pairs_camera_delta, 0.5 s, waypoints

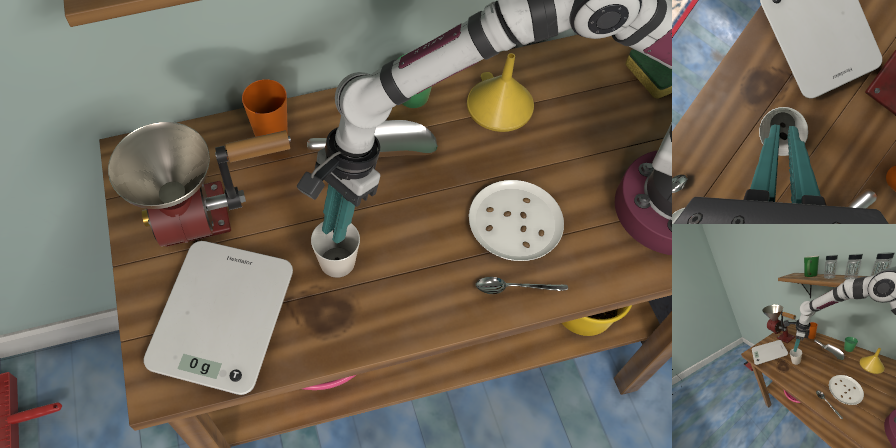R -2 8 1074, -14 64 75, -70 -61 38, 10. Camera 1040, -4 -50 -87

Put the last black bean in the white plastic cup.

position x=+0 y=+12 z=+20 rotation rx=-0.1 ry=-0.2 rz=+0.1 grip=-1
